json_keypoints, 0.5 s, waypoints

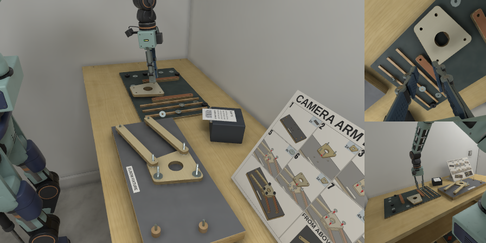R 571 81 121, 9 -5 -99, 44 90 -1, 33. Base. Camera 302 -897 541, 33 78 -53, 93 -36 5
{"arm": {"points": [559.5, 87.6, 239.8, 558.9, 57.3, 120.7, 582.2, 105.3, 120.3]}, "base": [0.0, 0.0, 0.000]}

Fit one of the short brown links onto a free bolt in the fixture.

{"arm": {"points": [626.7, 236.6, 232.4, 644.2, 209.3, 113.8, 647.1, 262.5, 114.0]}, "base": [-0.1, 0.1, 0.000]}
